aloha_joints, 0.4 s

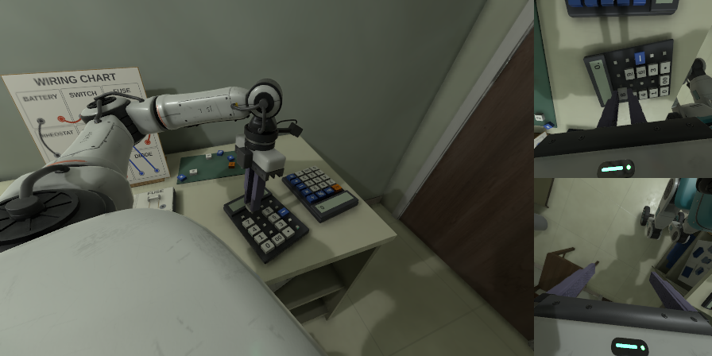R joints 12 128 16 99 -46 108 -162, 300 -410 325, 0 0 -100, 0 100 0, 128. L joints 79 76 -70 121 -82 107 40, 324 348 64, -16 3 -99, -12 -99 -1, 20. Torso joints 258. Base. Head 49 40. Camera 126 64 437, 51 57 -64, 75 -66 0
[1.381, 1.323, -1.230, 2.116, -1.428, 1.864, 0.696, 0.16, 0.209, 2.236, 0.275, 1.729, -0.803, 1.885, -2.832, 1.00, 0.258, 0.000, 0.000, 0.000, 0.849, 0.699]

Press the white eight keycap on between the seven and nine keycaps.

[1.352, 1.270, -1.243, 2.132, -1.445, 1.823, 0.795, 0.00, 0.209, 2.236, 0.275, 1.728, -0.803, 1.884, -2.833, 1.00, 0.258, 0.000, 0.000, 0.000, 0.849, 0.699]
